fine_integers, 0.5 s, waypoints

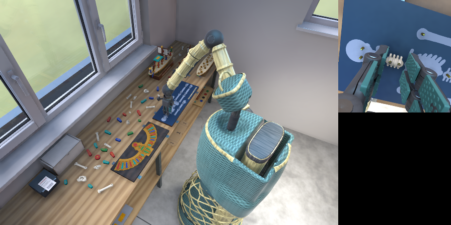R 622 -143 44, 1 1 -100, 20 -98 0, 29. Base. Camera -178 785 1348, 44 -52 -73, -76 -65 1
62196,-14250,4354,-31204,-3160,-123,2925,0,0,0

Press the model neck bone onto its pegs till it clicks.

63484,-13923,4987,-31201,-3146,-98,2928,5,0,2
